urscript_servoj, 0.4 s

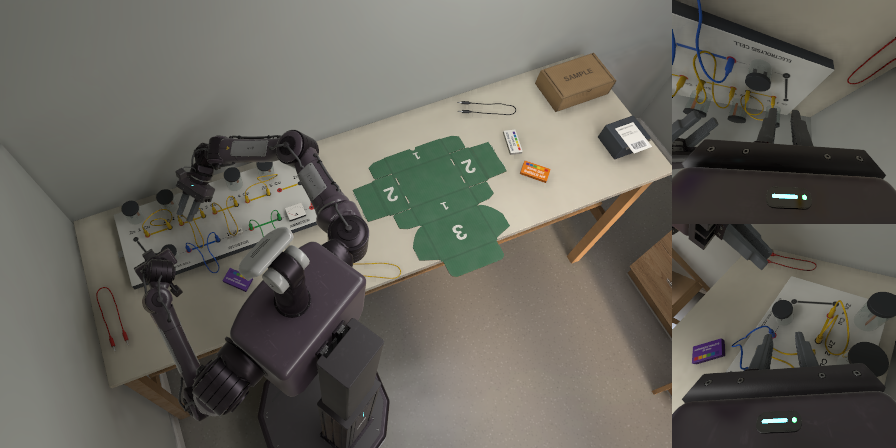R joints 90 29 -125 57 -19 57 -121, 626 -105 1004, -7 75 -65, 100 4 -5, 32. L joints 15 9 -20 105 -30 -73 40, 588 69 1015, 62 -16 -76, 25 97 0, 20. Torso joints 836. Base. Camera -280 270 2612, 28 -36 -89, -79 -62 0
servoj([1.5765, 0.4996, -2.1815, 0.9920, -0.3243, 0.9958, -2.1061]) # right
rq_move(181) # right
servoj([0.2617, 0.1636, -0.3561, 1.8276, -0.5149, -1.2722, 0.6941]) # left
rq_move(209) # left
set_torso([0.836])
set_base([0.000, 0.000, 0.0000])

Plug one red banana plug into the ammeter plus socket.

servoj([1.5698, 0.4904, -2.1965, 0.9731, -0.2885, 1.0229, -2.1606]) # right
servoj([0.2615, 0.1632, -0.3553, 1.8272, -0.5155, -1.2718, 0.6938]) # left
set_base([0.000, 0.000, 0.0002])
